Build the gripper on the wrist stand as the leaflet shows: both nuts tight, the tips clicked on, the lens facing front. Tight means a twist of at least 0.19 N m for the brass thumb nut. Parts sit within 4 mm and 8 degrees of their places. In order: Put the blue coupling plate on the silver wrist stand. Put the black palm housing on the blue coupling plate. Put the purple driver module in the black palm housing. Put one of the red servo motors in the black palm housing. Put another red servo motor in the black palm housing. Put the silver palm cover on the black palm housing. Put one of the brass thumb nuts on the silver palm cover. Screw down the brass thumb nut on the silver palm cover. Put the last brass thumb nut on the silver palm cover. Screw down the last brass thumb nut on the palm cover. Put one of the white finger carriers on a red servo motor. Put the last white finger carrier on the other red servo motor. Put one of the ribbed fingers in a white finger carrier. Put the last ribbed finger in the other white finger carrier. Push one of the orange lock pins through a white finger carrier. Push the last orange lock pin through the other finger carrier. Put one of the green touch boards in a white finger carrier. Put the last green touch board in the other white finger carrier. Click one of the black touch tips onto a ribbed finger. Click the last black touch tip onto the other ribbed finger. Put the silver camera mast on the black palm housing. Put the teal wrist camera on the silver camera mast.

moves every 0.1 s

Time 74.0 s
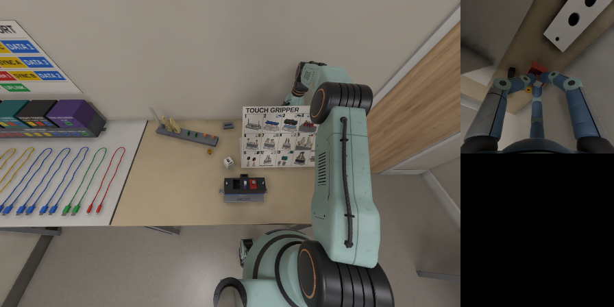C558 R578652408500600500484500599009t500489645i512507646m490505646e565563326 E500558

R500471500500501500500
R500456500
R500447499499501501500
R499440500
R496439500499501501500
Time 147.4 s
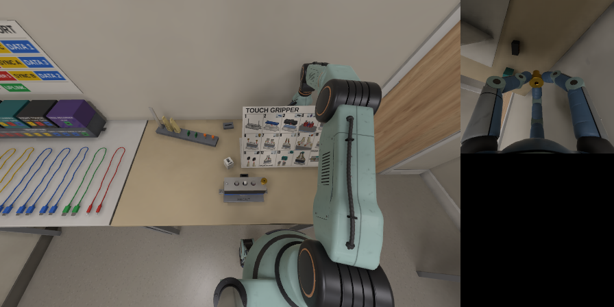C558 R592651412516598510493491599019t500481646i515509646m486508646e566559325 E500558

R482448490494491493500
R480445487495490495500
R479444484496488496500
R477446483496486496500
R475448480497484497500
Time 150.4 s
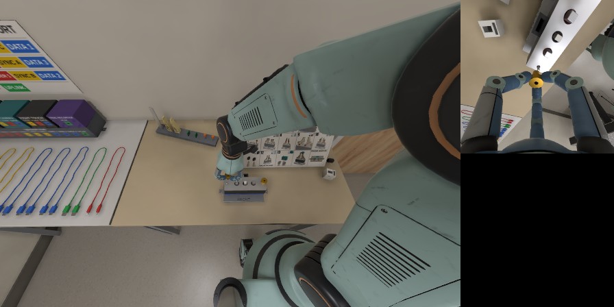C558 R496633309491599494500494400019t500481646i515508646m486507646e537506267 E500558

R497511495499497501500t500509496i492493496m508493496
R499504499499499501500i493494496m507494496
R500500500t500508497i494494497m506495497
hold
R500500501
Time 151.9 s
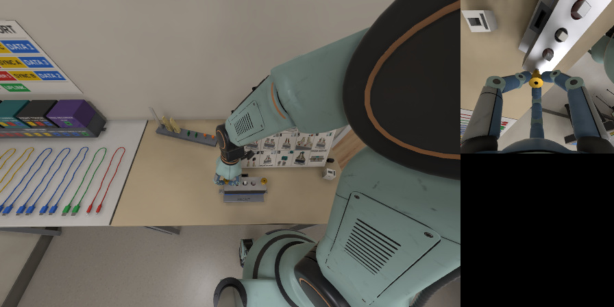C558 R495639308491599492503492400019t500480646i515508646m485507646e534508271 E500558

hold
R500502500
R500505500
hold
hold
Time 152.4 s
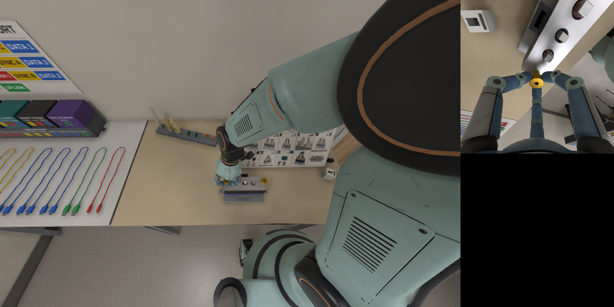C558 R495640308491599492503492400019t500481646i515508646m485508646e533509272 E500558

R500501501500501500500t500506497i494495497m505495497
R500501501500502499500t500502499i498498499m502498499
R500500500504501495500t500499500i501501500m499500500
R499499500508497491500t500496500i503501500m497501500
R499499501507485493500t500495500i505502500m496502500
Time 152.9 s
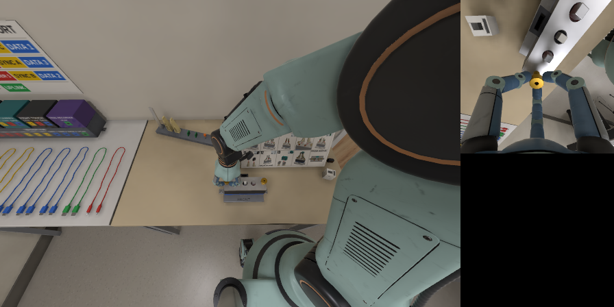C558 R495640308498600497503498400023t500480646i516510647m484509646e532508270 E500558

R499500501503474498500t500493501i508504500m492504500
R500500500501468500500
R500500500500468500500t500505500i494497500m505498500
R500500500500480500500t500512500i490494500m510495500
R500500500500498500500t500512500i489494500m511495500
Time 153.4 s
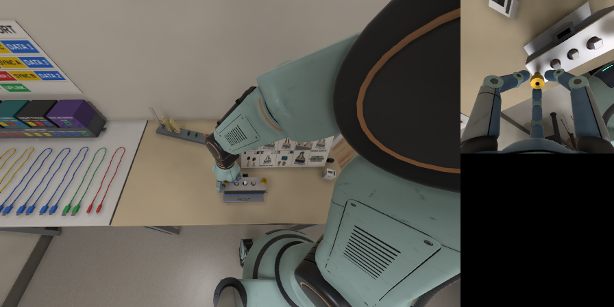C558 R495640309500600500549500413025t500479647i518510647m482510647e531508270 E500558

R500500500500524500500t500503499i495497498m505497498
R500500500500545500500t500510494i485492490m516491490
R501500500500554500500t500520487i473485479m527484479
R500500500500554500500t500527482i465482471m533480471
R500499500500555500500i466482471
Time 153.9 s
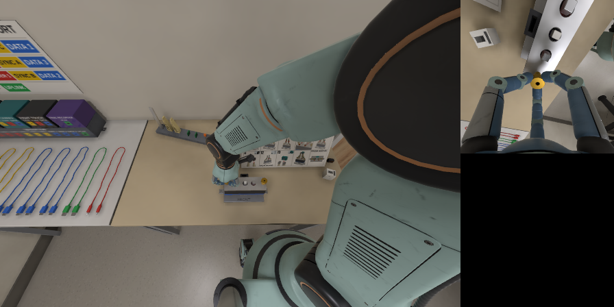C558 R495640309500600500477500403017t500484645i515507646m486508645e531508270 E500558

R501499500500555499500
R500498500500555499500
R500498500500555500500
R500498500501555500500
R500498500501556500500
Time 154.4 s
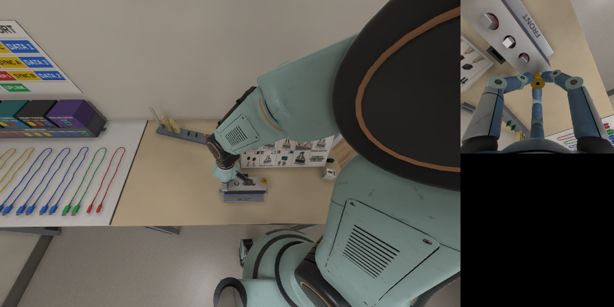C558 R495640309500600500405500470017t500484645i515508646m486508645e531508270 E500558

R500498500500556500500
R500498500500554500500
R500498500500554499500
R500498500500555500500
R500498501500555500500
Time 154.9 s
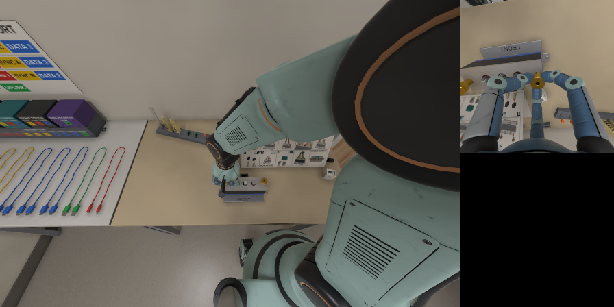C558 R495640308500600500426500567017t500484645i515507646m486507645e531508270 E500558

R500498501500555500500
R500498501500555499500i465483471m532483474
R500498501501555499500
R500498501501554500500
R500498501500555500500
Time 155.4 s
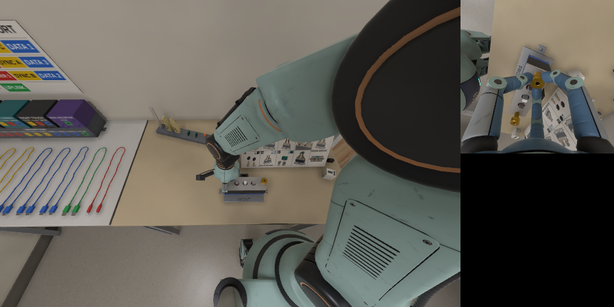C558 R495641309500600500519500598017t500484645i515507646m486507645e531508270 E500558

R500498501500556500500
R500498501500555499500
R500498501500555499500
R500498501501555500500
R501498501501555500500
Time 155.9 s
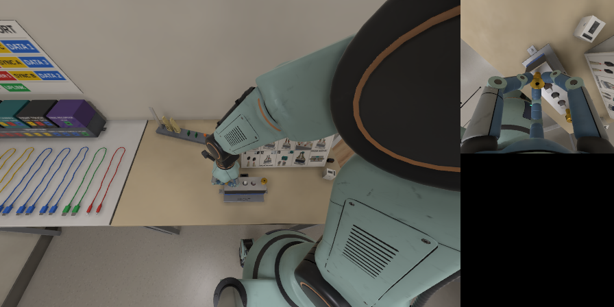C558 R495641308500600500595500533017t500484645i514508645m485507645e531508270 E500558

R501498501500554500500
R501498501500554500500
R501498501500551499500i466481472m534485474
R501498500500533499500
R501498500500512500500
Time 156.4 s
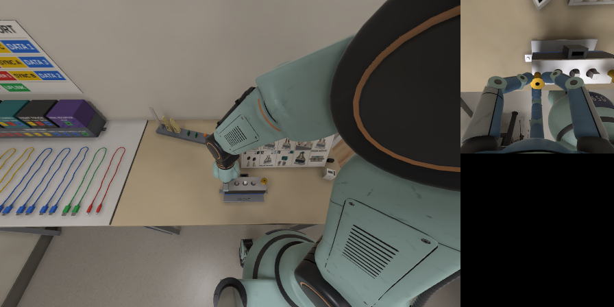C558 R495641309500600500585500447017t500484645i514508645m485507645e531509270 E500558

hold
hold
R501498501500500500500t500514493i481489488m519491489
R501498501500497500500t500501500i499500500m501500500
R501498500500478500500t500498500i502501500m499501500
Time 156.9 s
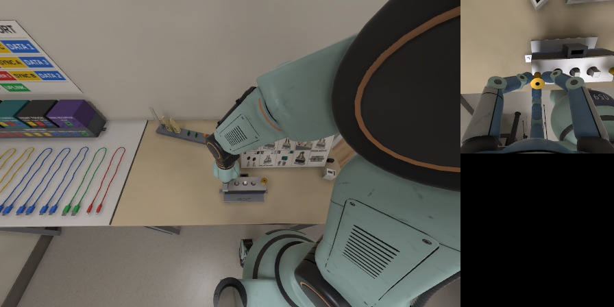C558 R495640309500600500587500450020t500483646i515509646m483508646e531508270 E500558

R501499500500456500500t500496500i503502500m497502500
R501500500500446500500t500492500i507503500m495504500
R500500500500445500500t500491500i508504500m494506499
R500500500500445500500t500494501i506503500m495504500
R500500500499445500500t500498501
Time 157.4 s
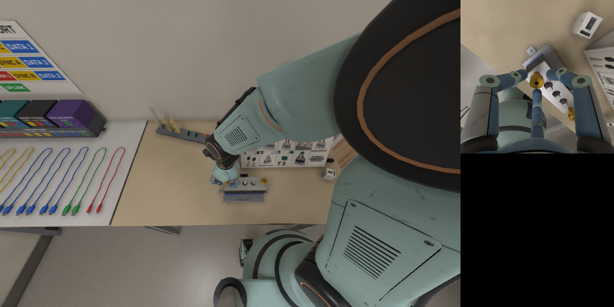C558 R495640309500600500589500545038t500473646i523513646m477513646e531508270 E500558

R500500500499444500500
R500500500500444501500i500500501m500500501
R500500500500445501500
R500500500500445500500
R500500500500444500500
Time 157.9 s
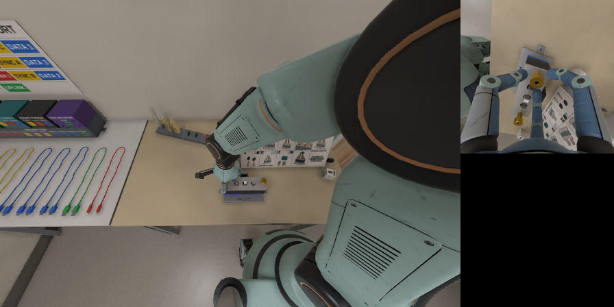C558 R495640309500600500516500599038t500473647i524513647m476514647e531508270 E500558

R500500500499445500500
R500500500499445500500
R500500500500444500500
R500500500500445500500
R500500500500444500500
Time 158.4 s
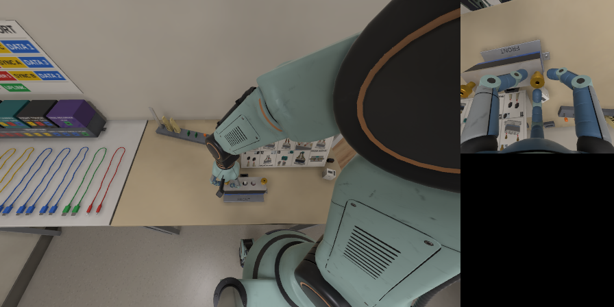C558 R495640309500600500423500564038t500473647i524513647m476513647e531508270 E500558

R500500500500444500500
R500500500500445500500
R500500500499445500500
R500500500499445500500
R500500500500444501500
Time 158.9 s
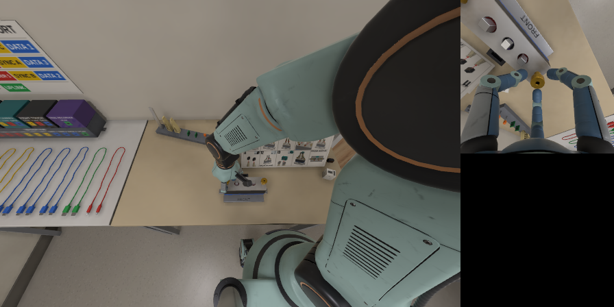C558 R495640309500600500410500456038t500473647i524513647m476513647e531508270 E500558

R500500500500445501500
R500500500500444500500
R500500500500444500500
R500500500500445500500
R500500500500444500500
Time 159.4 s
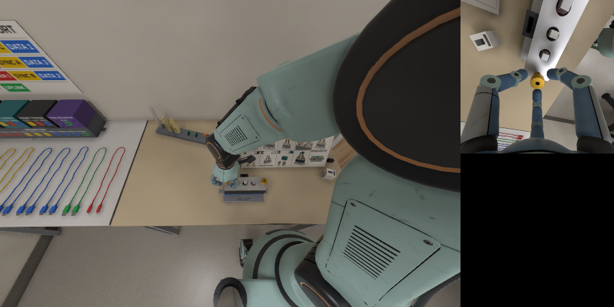C558 R495640309500600500493500400038t500473647i524513647m476513647e531508270 E500558

R500500500500445500500
R500500500500449500500t500506500i494497500m506497500
R500500500500468500500t500512500i489494500m511494500
R500500500500493500500t500512500i488494500m511494500
R500500500500522500500t500504499i494497498m506497498
